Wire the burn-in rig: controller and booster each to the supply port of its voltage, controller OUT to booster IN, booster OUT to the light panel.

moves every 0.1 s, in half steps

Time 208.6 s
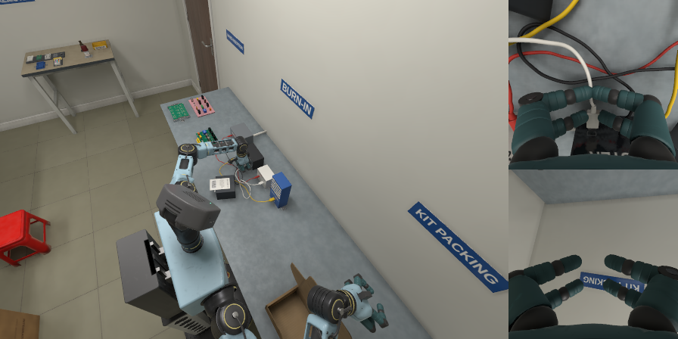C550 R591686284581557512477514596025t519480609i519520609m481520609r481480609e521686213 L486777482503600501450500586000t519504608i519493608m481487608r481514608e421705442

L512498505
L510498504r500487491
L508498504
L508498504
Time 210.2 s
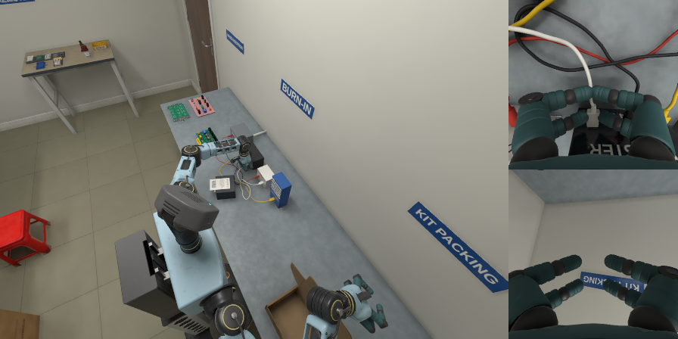C550 R590685284581557512477514596025t519480609i519520609m481520609r481480609e521686213 L490777484503600502450500586000t519504608i519493608m481487608r481514608e426707443

hold
L510500502
hold
hold
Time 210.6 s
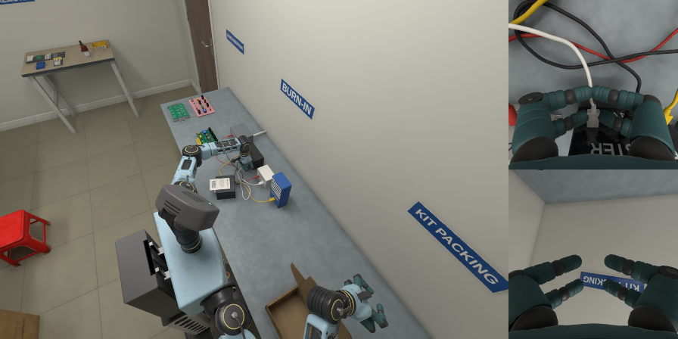C550 R590685284581557512477514596025t519480609i519520609m481520609r481480609e521686213 L490777484503600502449500586000t519504608i519493608m481487608r481514608e426707443

L502498500r500486490
L498498500
L496498498
L494498496
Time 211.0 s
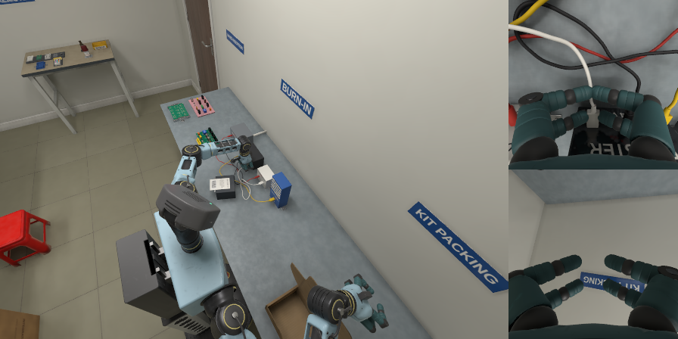C550 R591686284581558511477514596025t519480609i519520609m481520609r481480609e521686213 L490777484503600502450500586000t519504608i519493608m481487608r481514608e426707443

hold
hold
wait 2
Lt500494495i500510492m500511492r500488492
Lt500503498i500501497m500504496r500495496
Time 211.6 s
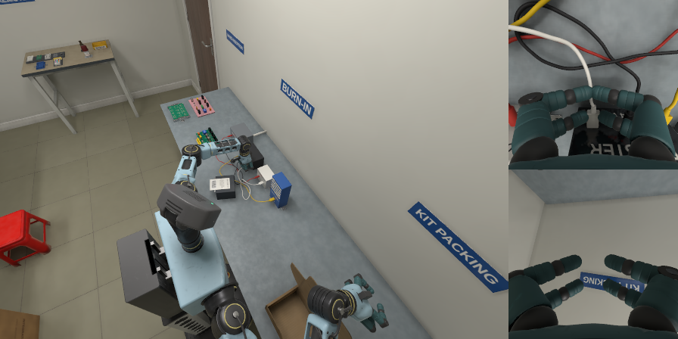C550 R591686284581558511477514596025t519480609i519520609m481520609r481480609e521686213 L490777484503600501450500586000t519504608i519493608m481487608r481514608e425707443

Lt500513500i500490500m500496500r500504499
Lt500516501i500486501m500493501r500507501
Lt500514502i500485502m500492501r500507501
Lt500507501i500488502
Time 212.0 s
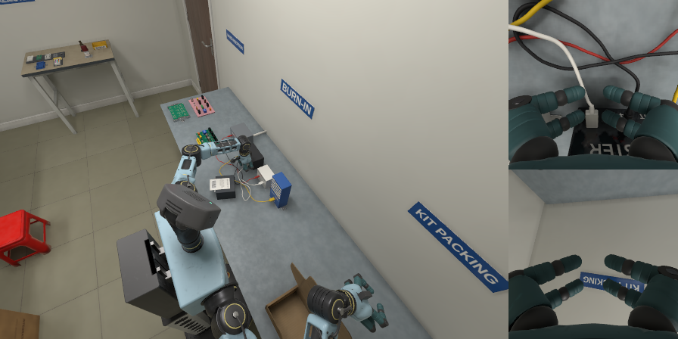C550 R591686284581557511477514596025t519480609i519520609m481520609r481480609e521686213 L490777484503600501450500586022t519520609i519482608m481480609r481520609e425707443

Li500490501m500498500
Li500492502r500501500
Lm500501500
hold
